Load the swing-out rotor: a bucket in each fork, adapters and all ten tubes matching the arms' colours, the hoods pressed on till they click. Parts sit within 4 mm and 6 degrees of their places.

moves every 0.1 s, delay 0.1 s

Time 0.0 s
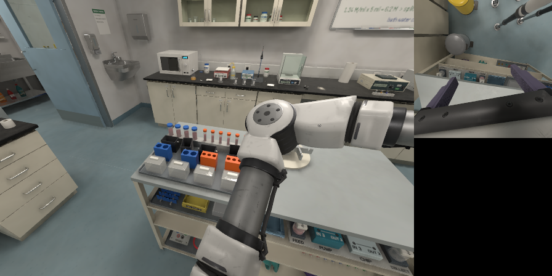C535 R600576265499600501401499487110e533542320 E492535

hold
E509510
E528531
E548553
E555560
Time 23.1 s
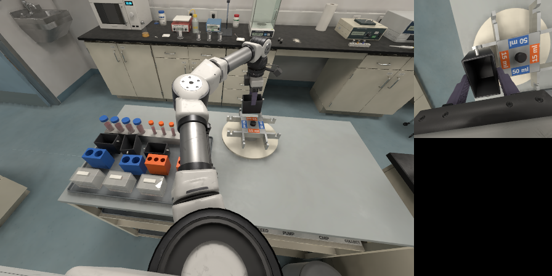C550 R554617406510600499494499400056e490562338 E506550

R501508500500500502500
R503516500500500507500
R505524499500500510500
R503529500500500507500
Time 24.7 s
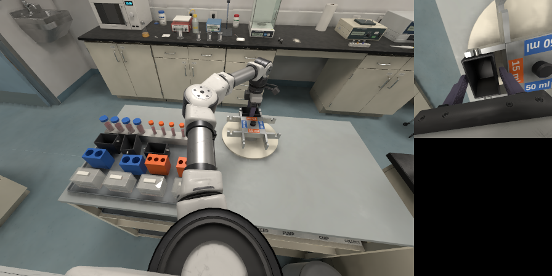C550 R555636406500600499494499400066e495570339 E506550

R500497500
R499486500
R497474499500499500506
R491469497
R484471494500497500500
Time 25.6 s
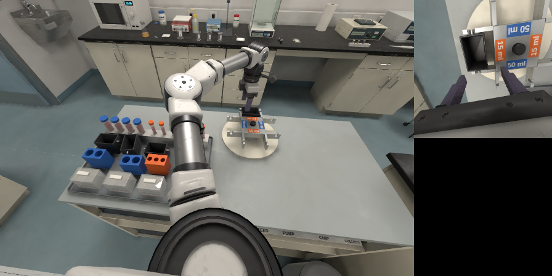C550 R544620402499600500507500400072e483560336 E506550

R449498482499481500500
R449499482499481500500
R448499482500482500500
R448499482500482500500
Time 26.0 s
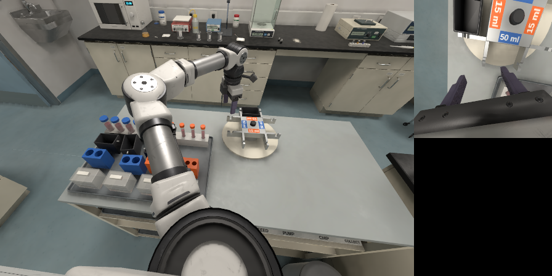C550 R523619394500600500534500406072e462556328 E506550

R448499482499481500500
R448499482499481500500
R448499482499482500500
R448499482500482500500
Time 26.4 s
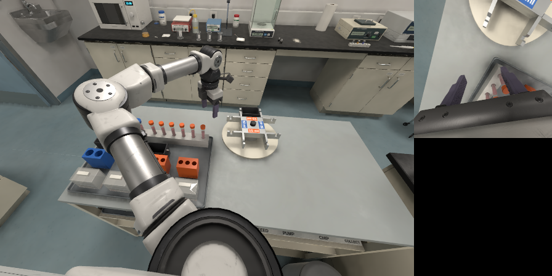C550 R503619388500600500556500417072e445553316 E506550

R449499482500482500500
R449499482500482501500
R448498482499482501500
R448498482499482500500
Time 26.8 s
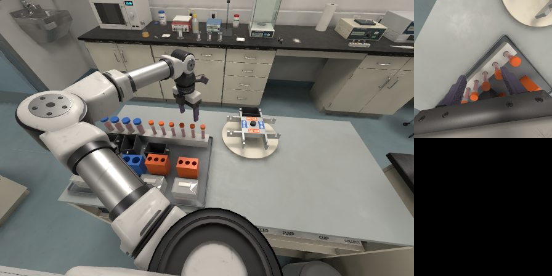C550 R481618380500600500576500435072e433551301 E506550

R448499482500481500500
R448499482500481500500
R449499482500482500500
R449499482500482500500
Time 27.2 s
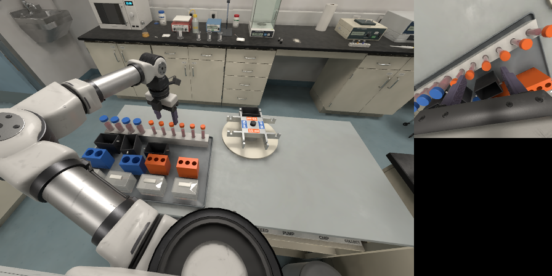C550 R456618371500600500592500462072e425549287 E506550

R448499481500482501500
R448499481500481501500
R450501483500481500500
R454505484500482500500
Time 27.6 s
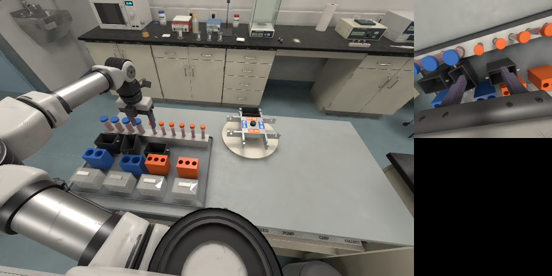C550 R434617363499600500599501488072e420548275 E506550

R463513487500486500500
R474521491500491500500
R485526495
R493525498
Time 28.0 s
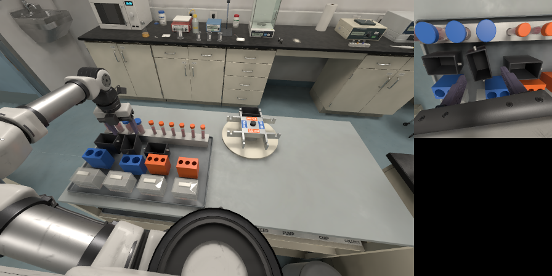C549 R418622358500600500600500510072e418551268 E506550

R497516499500500501500
hold
hold
hold
